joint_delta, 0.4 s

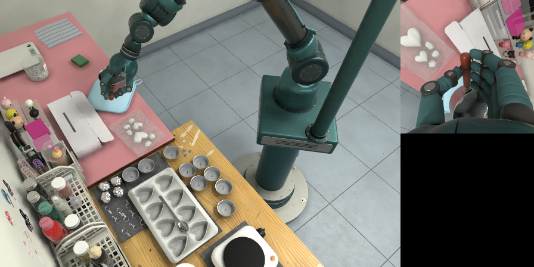R joints -10 32 101 -19 16 8, 676 216 171, 43 39 -81, 86 11 51, 10, tips 0 -16 144, 35 12 146, 12 11 146, -12 12 146, -35 12 147. Camera 253 925 960, 10 -59 -80, -99 -16 0

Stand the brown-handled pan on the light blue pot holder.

R511571427577481580490t500530483i500489495m500483492r500488495l500486494
